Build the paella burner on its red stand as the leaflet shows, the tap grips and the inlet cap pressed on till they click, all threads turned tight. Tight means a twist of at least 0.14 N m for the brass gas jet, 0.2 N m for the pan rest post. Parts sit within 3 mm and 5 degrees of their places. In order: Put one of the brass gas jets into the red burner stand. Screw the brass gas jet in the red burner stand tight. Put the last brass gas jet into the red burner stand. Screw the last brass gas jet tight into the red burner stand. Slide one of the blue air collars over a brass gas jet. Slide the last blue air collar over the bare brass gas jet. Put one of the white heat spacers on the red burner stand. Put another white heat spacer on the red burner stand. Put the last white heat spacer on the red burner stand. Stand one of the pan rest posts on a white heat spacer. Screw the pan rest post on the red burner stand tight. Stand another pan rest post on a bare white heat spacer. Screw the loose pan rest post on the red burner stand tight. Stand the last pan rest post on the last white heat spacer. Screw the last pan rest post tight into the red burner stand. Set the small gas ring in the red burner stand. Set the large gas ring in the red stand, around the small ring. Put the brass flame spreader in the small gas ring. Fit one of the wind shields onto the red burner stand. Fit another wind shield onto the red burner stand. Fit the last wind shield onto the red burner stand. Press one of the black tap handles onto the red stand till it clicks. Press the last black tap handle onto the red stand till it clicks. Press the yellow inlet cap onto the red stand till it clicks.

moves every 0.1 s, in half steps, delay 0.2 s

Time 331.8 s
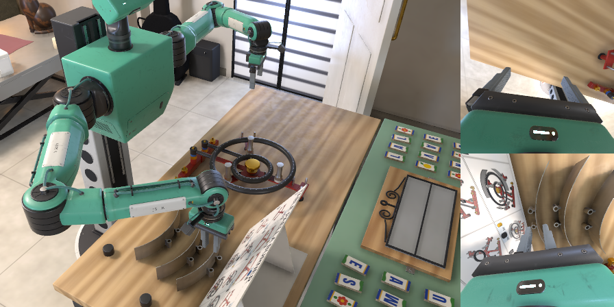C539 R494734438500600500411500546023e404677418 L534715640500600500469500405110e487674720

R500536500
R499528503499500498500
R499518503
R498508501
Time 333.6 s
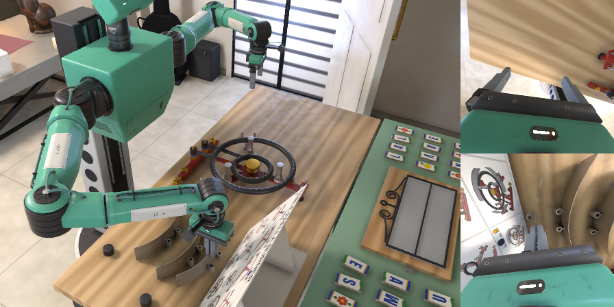C539 R494737437500600500411500546003e404678418 L534715640500600500469500405110e487674720

R502396504e511458503
R518408520
R538424541
R556448558
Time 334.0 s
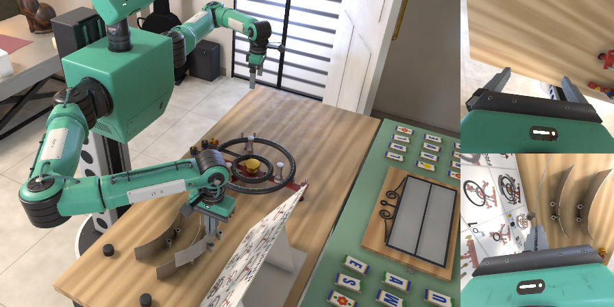C539 R495715438501600500411501546003e404671419 L534715640500600500469500405110e487675720

R567470569
R569484574
R570492576e586490533
R570496576e587488539
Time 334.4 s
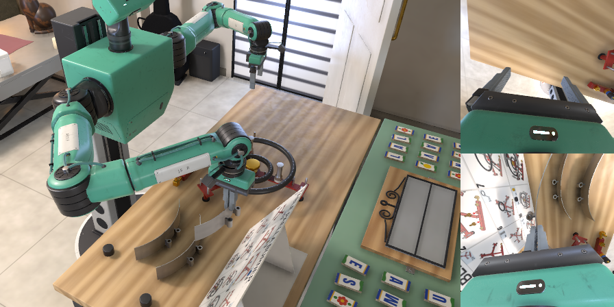C539 R509706451500600500411500546003e419665422 L534715640500600500469500405110e488675720

R569496574e586488545
R569498572
R569496574
R569496574
